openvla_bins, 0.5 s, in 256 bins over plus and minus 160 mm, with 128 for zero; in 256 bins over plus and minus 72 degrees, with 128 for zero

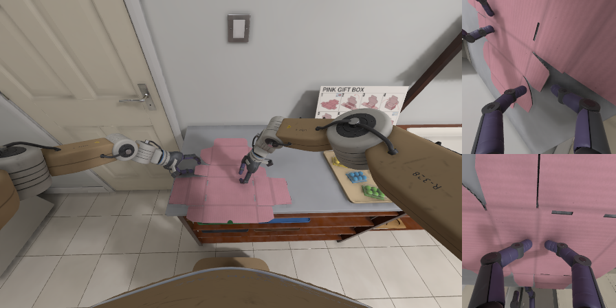R 45 100 694, -34 61 71, 2 76 -65, 19, tips 0 -19 143, 0 17 143. L -170 58 710, 57 27 78, -68 69 25, 40, tips 0 28 145, 0 -28 146. Base. Head 0 49. Camera 605, 0 -66 -75

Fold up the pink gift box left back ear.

128 128 128 128 128 128 72 128 128 128 128 128 128 134 129 127 129 130 125 86 128 130 129 128 128 128 128 128 128 128 128
